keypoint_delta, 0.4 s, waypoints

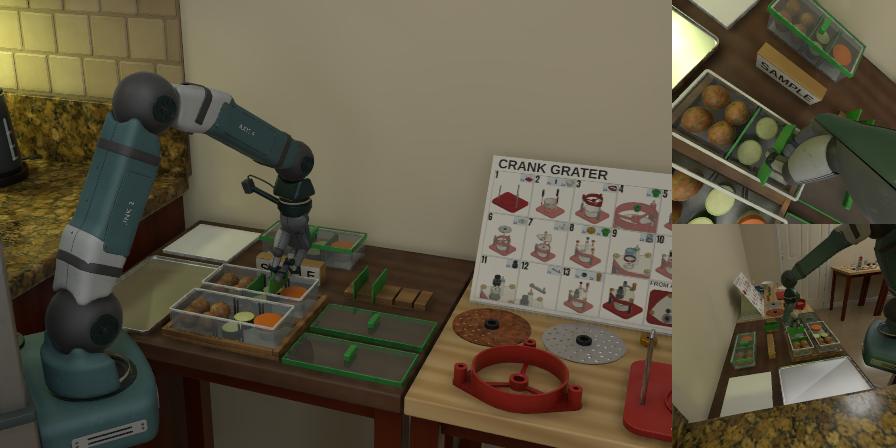R -111 720 1495, -31 80 -51, 42 60 68, 0, tips 36 52 116, 20 44 119, 5 40 64. Base. Camera 797, 0 38 93, 100 1 0

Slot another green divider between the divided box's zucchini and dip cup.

R497514501503499499502499500t494499501i500501501m500500500 B500500500
